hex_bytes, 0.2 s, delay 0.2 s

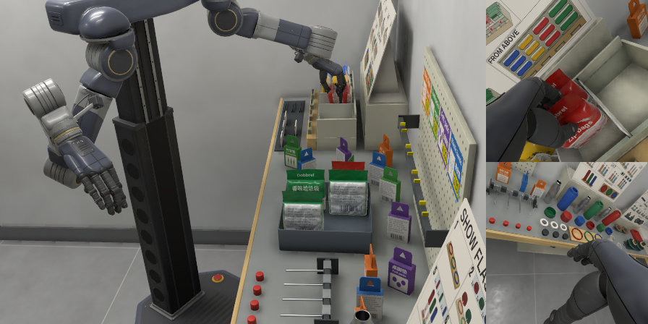R -351 600 995, 0 100 -1, 76 0 -64, 96, tips 15 -12 123, 21 106 124, 4 106 125, -13 107 122, -28 104 102. L 265 763 1873, 9 100 -2, -94 9 33, 8, tips 16 -37 124, 20 -60 125, 4 -59 125, -13 -56 122, -28 -57 109. Base. Camera 1708, -4 48 88, 100 9 0

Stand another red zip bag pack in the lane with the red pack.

8008008008008008000008008008008008008008008008008008008008008008007F67F88078B77DE764C407F084980280E7CF8028007DA80080C7CD8028007D7800800800800
